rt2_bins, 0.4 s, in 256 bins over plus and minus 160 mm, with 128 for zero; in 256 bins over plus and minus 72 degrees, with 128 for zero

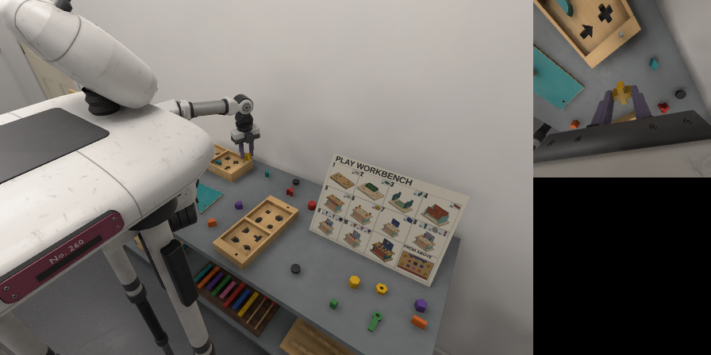R 740 178 973, 0 -1 -100, 90 -43 0, 31. Base. Camera -55 -526 1651, 63 48 -61, 59 -81 -3

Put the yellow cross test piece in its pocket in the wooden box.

0 159 198 124 129 128 155 202 128 128 128
